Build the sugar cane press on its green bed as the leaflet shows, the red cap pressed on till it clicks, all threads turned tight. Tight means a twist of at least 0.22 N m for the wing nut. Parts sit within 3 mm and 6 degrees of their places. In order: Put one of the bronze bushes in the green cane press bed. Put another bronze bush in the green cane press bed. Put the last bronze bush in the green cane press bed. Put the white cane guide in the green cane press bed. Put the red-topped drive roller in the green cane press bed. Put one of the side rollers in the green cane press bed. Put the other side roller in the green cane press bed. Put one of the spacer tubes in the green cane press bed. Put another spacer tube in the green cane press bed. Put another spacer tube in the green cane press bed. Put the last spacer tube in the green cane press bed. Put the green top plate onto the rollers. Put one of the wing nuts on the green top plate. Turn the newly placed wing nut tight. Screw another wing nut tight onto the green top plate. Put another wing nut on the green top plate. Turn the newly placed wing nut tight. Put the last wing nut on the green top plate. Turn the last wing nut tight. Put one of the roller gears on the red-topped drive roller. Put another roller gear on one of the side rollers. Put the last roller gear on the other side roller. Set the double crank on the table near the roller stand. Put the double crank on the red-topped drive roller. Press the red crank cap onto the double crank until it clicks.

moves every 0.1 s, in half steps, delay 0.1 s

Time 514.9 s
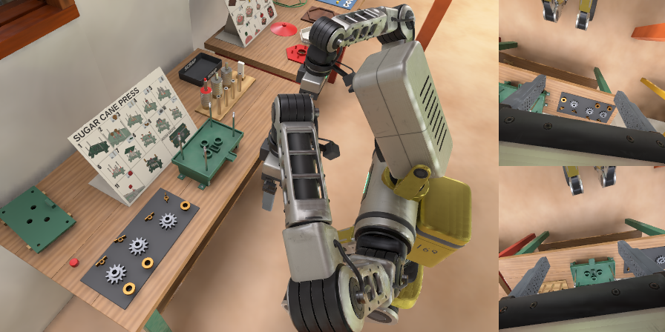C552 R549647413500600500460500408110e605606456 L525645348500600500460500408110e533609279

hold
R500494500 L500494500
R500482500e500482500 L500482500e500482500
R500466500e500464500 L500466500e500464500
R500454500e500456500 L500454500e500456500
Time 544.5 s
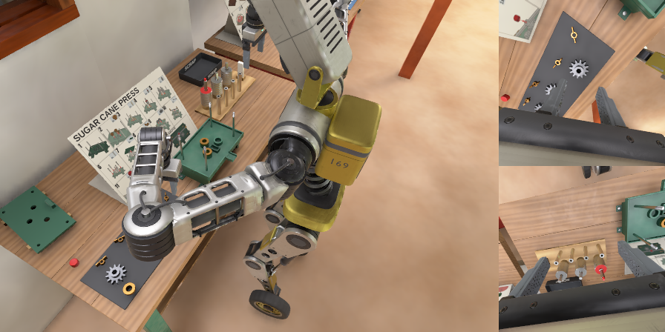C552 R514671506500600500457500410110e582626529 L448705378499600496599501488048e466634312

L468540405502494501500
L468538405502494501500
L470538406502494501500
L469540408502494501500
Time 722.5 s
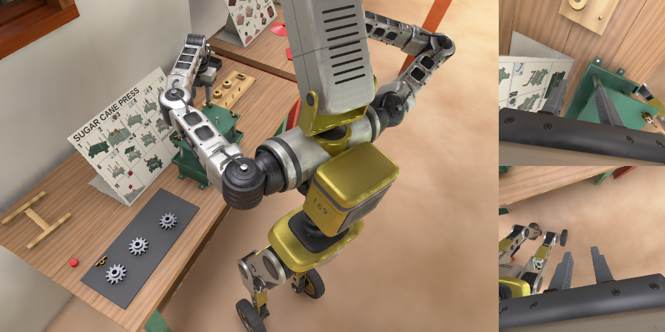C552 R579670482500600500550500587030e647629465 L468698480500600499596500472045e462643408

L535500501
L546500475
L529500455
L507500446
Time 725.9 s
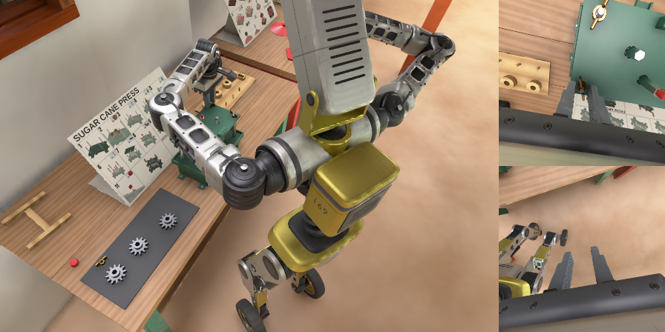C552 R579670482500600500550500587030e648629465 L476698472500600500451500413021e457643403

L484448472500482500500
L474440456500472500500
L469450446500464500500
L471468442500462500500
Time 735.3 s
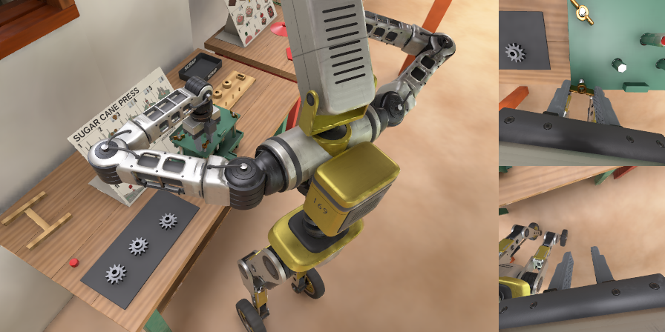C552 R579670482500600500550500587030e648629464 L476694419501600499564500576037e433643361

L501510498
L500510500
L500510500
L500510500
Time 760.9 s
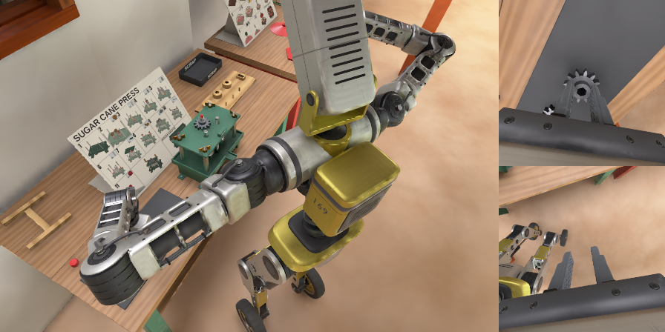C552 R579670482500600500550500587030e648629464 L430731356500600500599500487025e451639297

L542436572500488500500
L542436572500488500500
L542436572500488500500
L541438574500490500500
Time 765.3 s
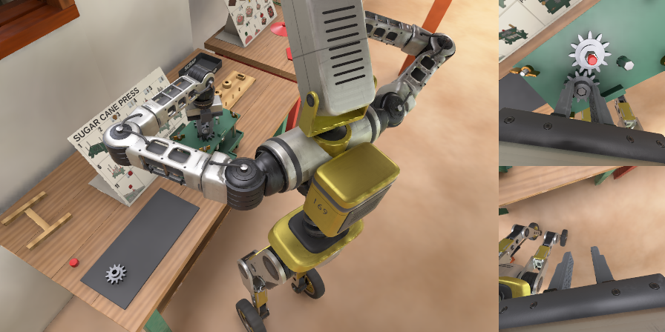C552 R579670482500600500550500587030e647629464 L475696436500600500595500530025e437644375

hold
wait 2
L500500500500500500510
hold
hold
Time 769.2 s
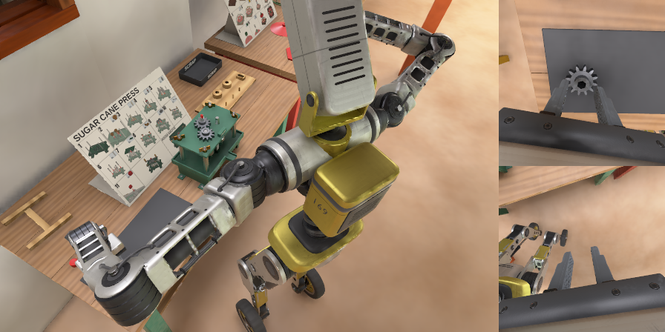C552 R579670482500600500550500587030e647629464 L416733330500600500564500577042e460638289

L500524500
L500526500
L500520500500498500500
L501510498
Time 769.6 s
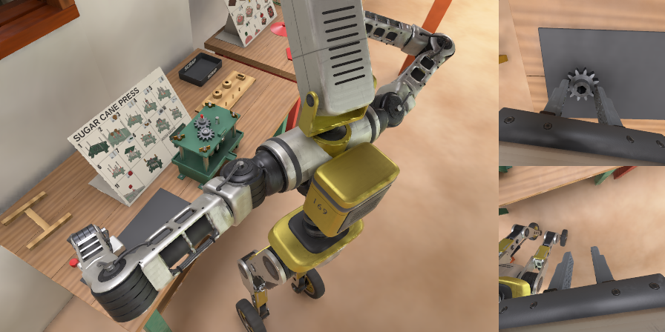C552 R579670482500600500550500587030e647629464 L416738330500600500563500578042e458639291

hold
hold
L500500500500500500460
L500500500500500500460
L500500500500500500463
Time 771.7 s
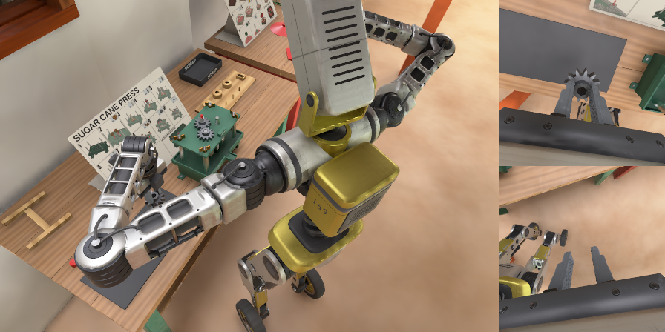C552 R579670482500600501550499587030e647629465 L443704379500600500548500588025e444642307

Re500500500 L548448585500490500500e458496596
L548450585501490498500e465490600
L546450584501490498500e474484605
L548452585500492500500
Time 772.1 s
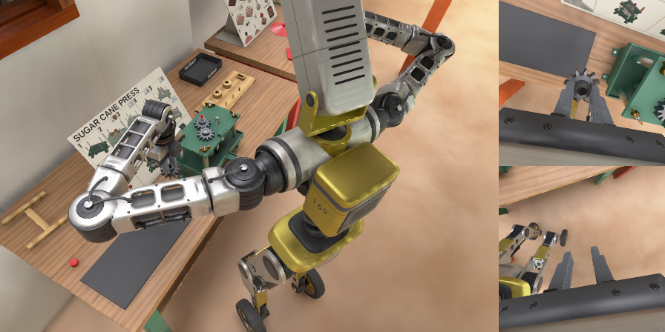C552 R579670482500600501550499587030e647629465 L453693398500600500541500591025e434642328

L549456588502492501500
L549462589502490501500
L548466591500490500500
L552470593500490500500
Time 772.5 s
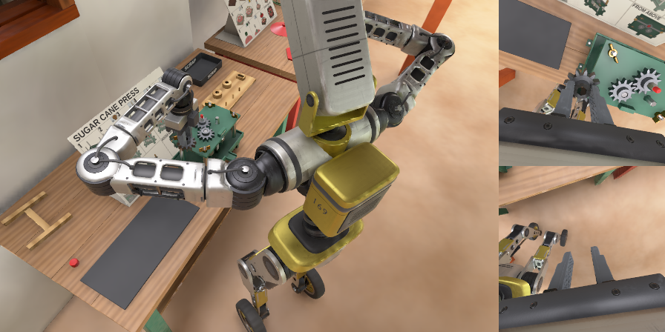C552 R579670482500600501550499587030e647630465 L464683417500600500534500594025e432638353

L554476593502490501500
L550490592502490501500
L547510587501490498500
L540526576501492498500
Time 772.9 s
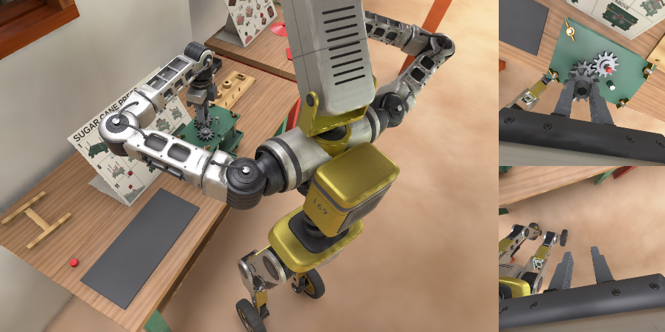C552 R579670482500600501550499587030e647630465 L476678437500600499527501596025e438635377

L531534561502494501500
L521532540502496501500
L510528520e508506513
L503520509
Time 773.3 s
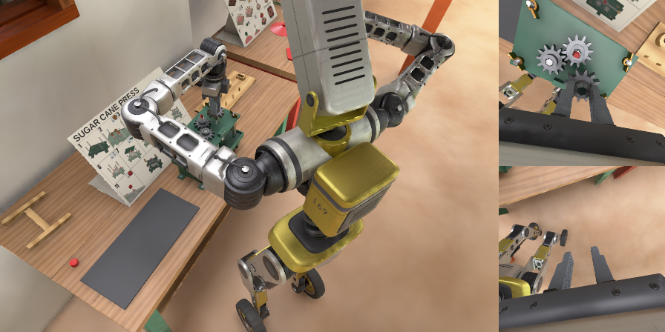C552 R579670482500600500550500587030e647630465 L483685451500600499522501598025e445638390

hold
hold
hold
hold
L501504498500498500500
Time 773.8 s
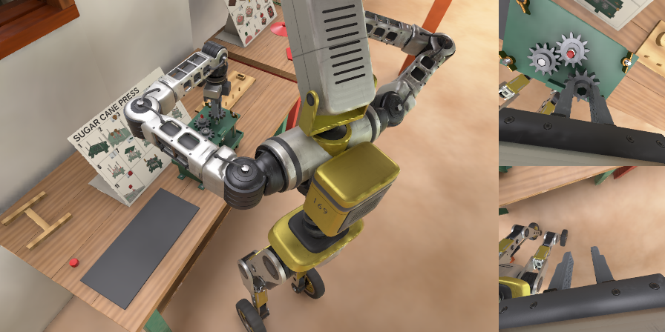C552 R579670482500600500550500587030e648629465 L484688452500600500522500598025e446638391

L501508498
L498510499
L498510499
L500510500
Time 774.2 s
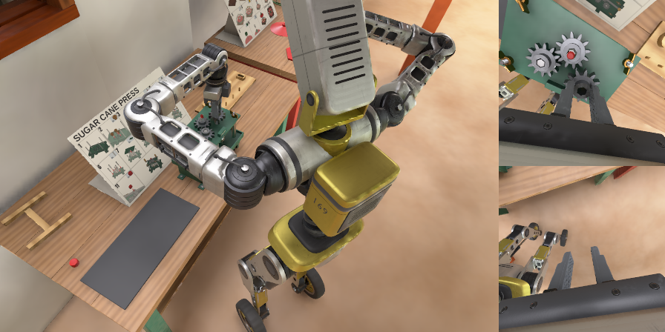C552 R579670482500600500550500587030e648629464 L484690452500600500521500598025e446639391

L503508499
L502508501502500501500
L500510500
L500510500
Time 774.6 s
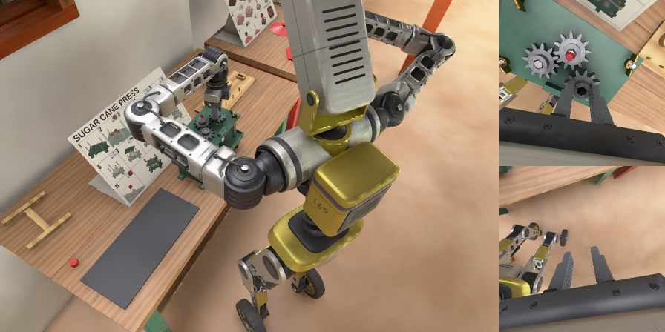C552 R579670482500600500550500587030e648629464 L484692452500600500521500598025e446640391

L500508500
L500508500
L500508500
L500510500
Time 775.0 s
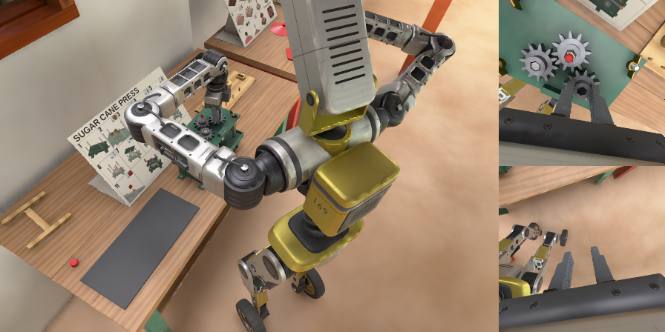C552 R579670482500600500550500587030e648629464 L484694452500600501521499598025e446641391

L501510498
L501508498
L500508500
hold
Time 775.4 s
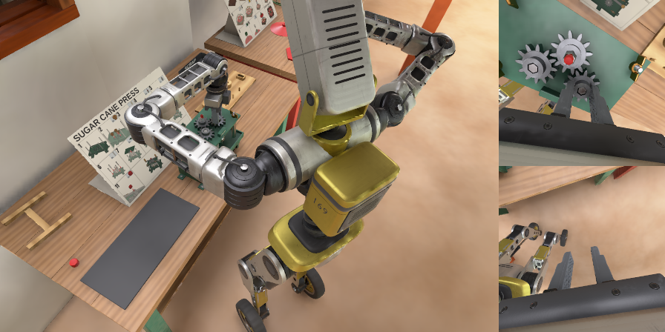C552 R579670482500600500550500587030e648629465 L484696452500600501521500598025e445642390

L500498500
hold
hold
hold
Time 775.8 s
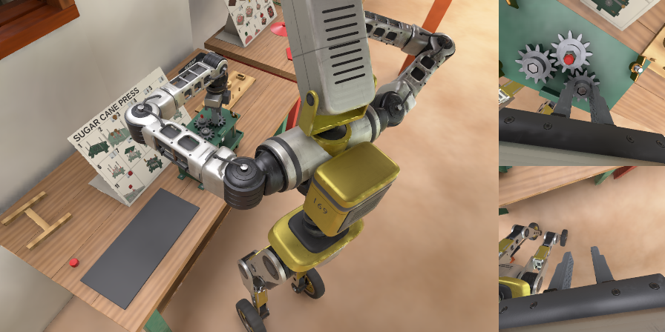C552 R579670482500600500550500587030e648629465 L484696452500600500521500598025e445642390

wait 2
L500498500500500500510
L500500500
hold
L499490497
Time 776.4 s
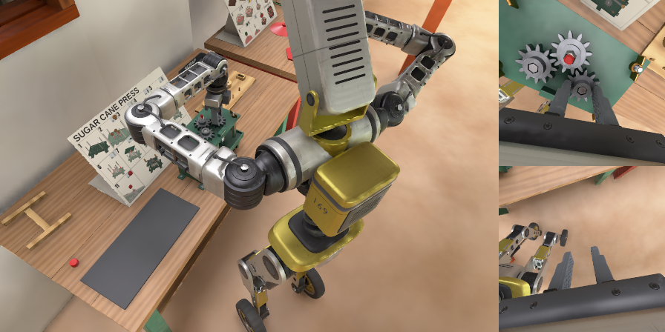C552 R579670482500600500550500587030e648629464 L484696452500600501521499598035e445642390

L496470492
L487452477
L473444455
L462444437
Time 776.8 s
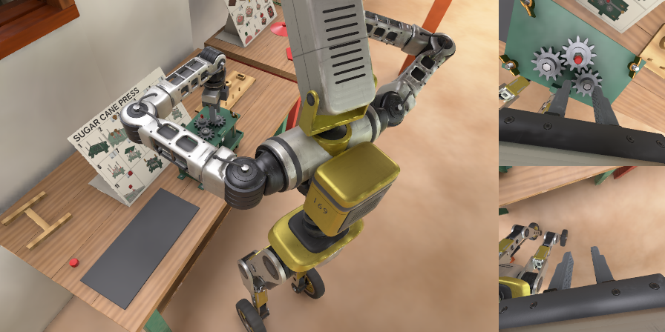C552 R579670482500600500550500587030e648629465 L482688448500600501521499598035e444639388

L455452426
L452460421498500499500
L451464419
L449468416
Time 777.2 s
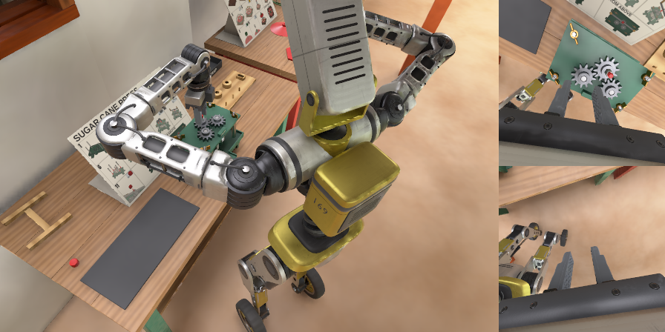C552 R579670482500600500550500587030e648629464 L471678432500600501521499598035e436635372

L449470416
L449474416
L448480414
L449486416
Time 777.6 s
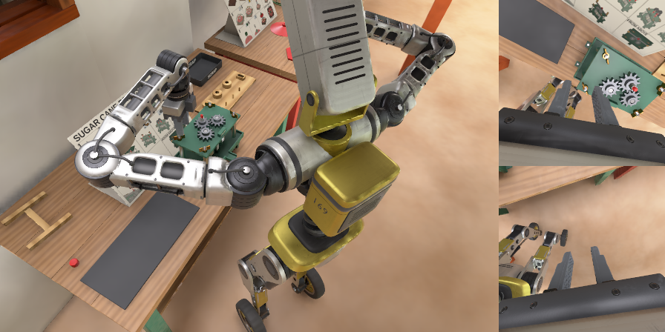C552 R579670482500600500550500587030e648629464 L460672413500600501521499598035e432635352

L452492421
L457498431
L465500445
L474502458
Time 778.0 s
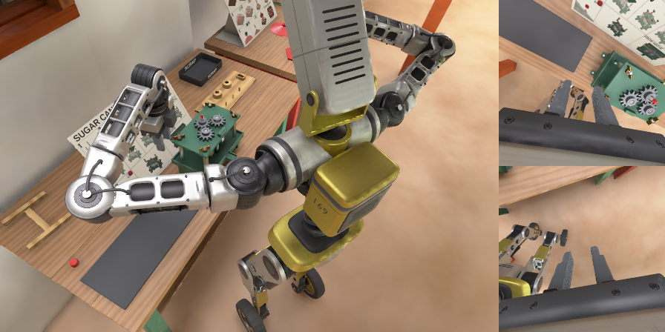C552 R579670482500600500550500587030e648629464 L450670397500600501521499598035e434637331

L482502471
L490502484
hold
L500500500
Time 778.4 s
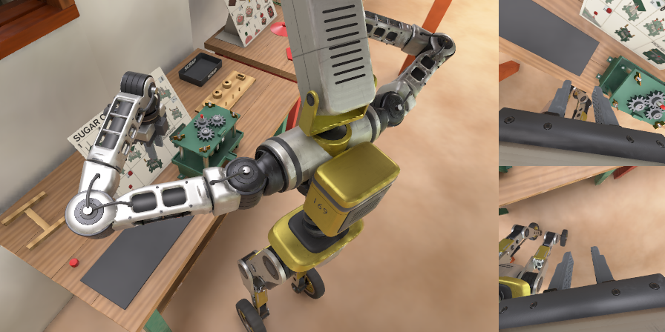C552 R579670482500600500550500587030e648629464 L447671392500600500521500598035e436638324

L500500500
hold
B501500496
B503500484
B506500468
R502500501 L501500503 B509500454
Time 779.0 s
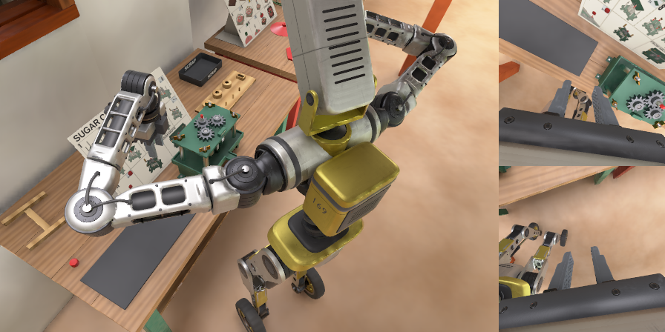C552 R581670482500600501552499586030e649629463 L447671394500600500523500597035e435638327

B511499443
R502500501 L501500503 B513499435
B514499431
B513499432
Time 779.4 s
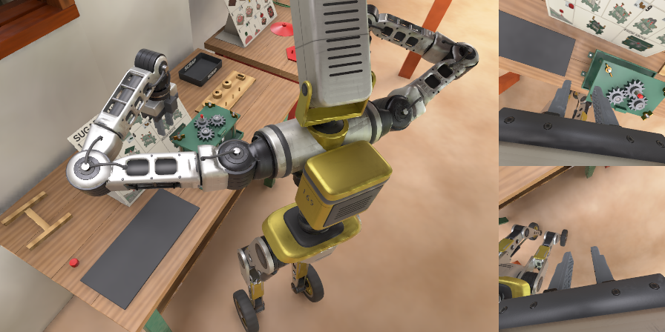C552 R597670481500600500565500576030e662629451 L451671417500600500539500592035e427638352

B512499437
B511500445
B508500456
L498500499 B505500470
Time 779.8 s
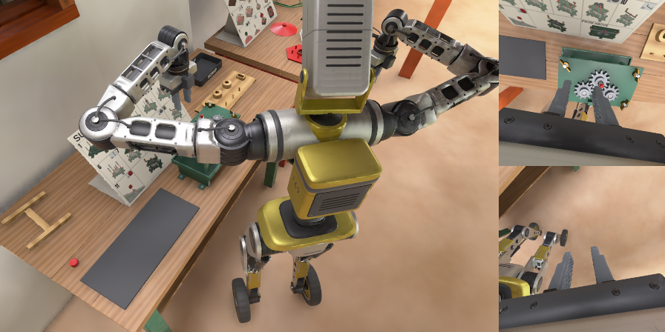C552 R616670476500600500579500562030e673629434 L460671442500600500556500583035e424638383

R498500499 B503500485
L499500497 B503500491
R497500501 B506500484
B512499468
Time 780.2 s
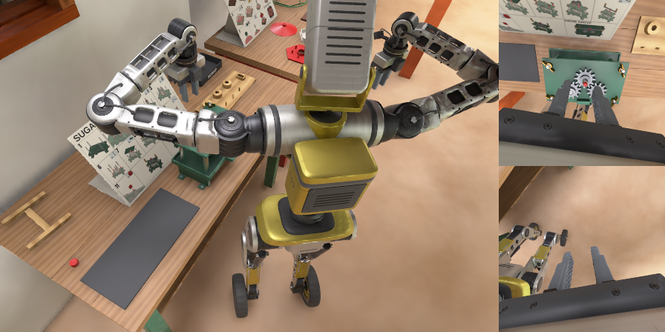C552 R621670474500600500583500556030e676629428 L463671450500600500561500579035e424638393

R502502501 B517499453
R504502501 L503500505 B521499442
B524499434
B525499430
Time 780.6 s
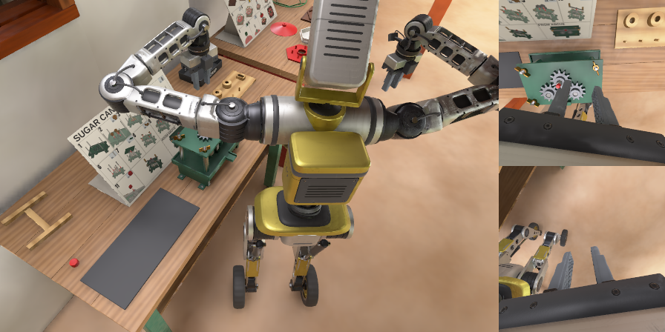C552 R633670471500600500589500545030e681629419 L473671468500600500571500570035e426638417

B525498431
B524498435
B521499442
B517499453
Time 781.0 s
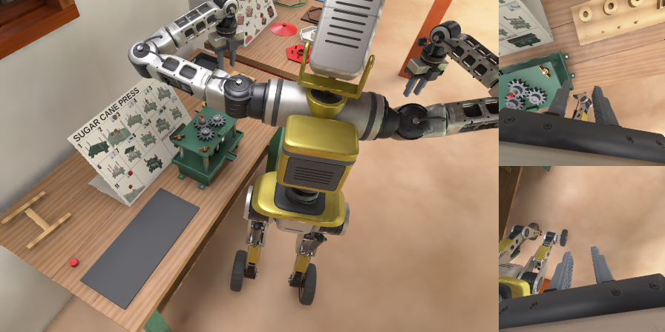C552 R650670464500600500597500525030e686629402 L493671495500600500584500554035e437638455

B512499466
B506500481
R498500499 L499500497
R496498501 L495500496
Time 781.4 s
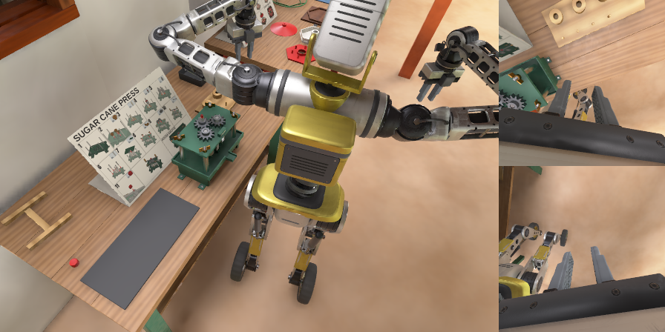C552 R658670458500600500599500514030e687629393 L505671506500600500590500544035e445638473

hold
hold
hold
hold
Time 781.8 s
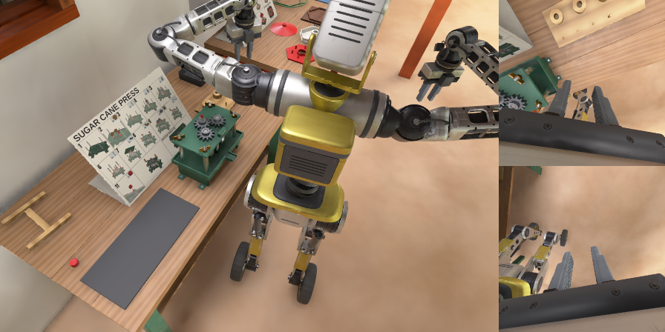C552 R657670458500600500599500515030e687629394 L505671506500600500590500544035e445638472

L478500497500496500500
L455500496500492500500
L428502494500488500500
L410502494500486500500
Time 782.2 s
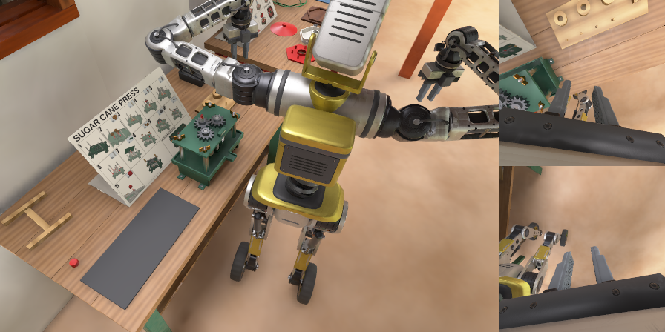C552 R658670458500600500599500515030e687629394 L500671505500600500588500547035e442639468

L400502491500484500500
L396502489500484500500
L396502491500482500500
L396500491499482502500
